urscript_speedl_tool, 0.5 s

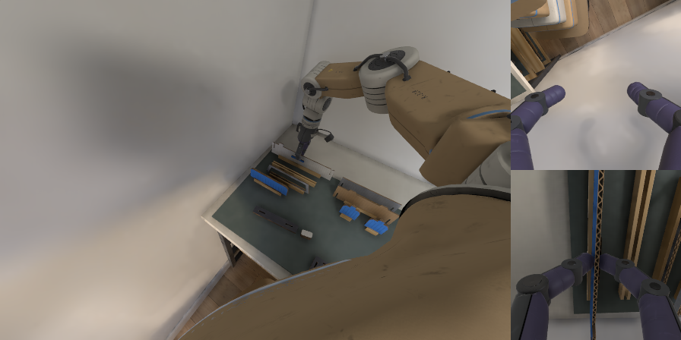R 176 580 530, -5 100 -6, -57 -7 -82, 2, tips 0 -9 146, 0 9 147. L -339 147 -91, -1 100 0, -87 -1 -49, 60, tips 0 39 146, 0 -38 146. Base. Head -31 52. Camera 650, 0 78 62, 100 0 0

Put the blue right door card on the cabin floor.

speedl(in_tool([0.000, 0.002, -0.024, 0.00, 0.00, 0.00]), a=5) # right
rq_move(255) # right
set_thumb([0.000, 0.010, -0.006]) # right
set_index([0.000, -0.015, -0.010]) # right
speedl(in_tool([0.000, 0.000, 0.000, 0.00, 0.00, 0.00]), a=5) # left
rq_move(133) # left
set_thumb([0.000, 0.000, 0.000]) # left
set_index([0.000, 0.000, 0.000]) # left
set_base([0.000, 0.000, 0.000])
set_head([0.00, 0.00])
